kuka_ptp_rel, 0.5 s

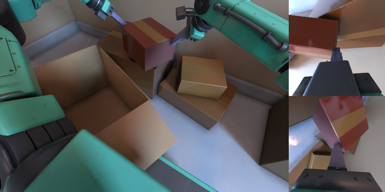R joints 104 -6 -93 54 109 -56 115, 583 189 401, 25 57 -79, 76 39 52, 0. L joints -39 119 34 68 143 -57 152, 585 428 402, 57 -36 -74, 32 93 -20, 0. Torso joints 79. Head 32 54. Camera 115 40 700, 49 30 -82, 52 -85 0

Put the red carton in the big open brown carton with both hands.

R: PTP_REL {A1 4.81, A2 0.90, A3 2.27, A4 5.25, A5 0.71, A6 -3.77, A7 5.33}
L: PTP_REL {A1 11.42, A2 -1.82, A3 -4.50, A4 2.78, A5 -3.58, A6 -8.82, A7 5.88}
L: GRIP(0.1)
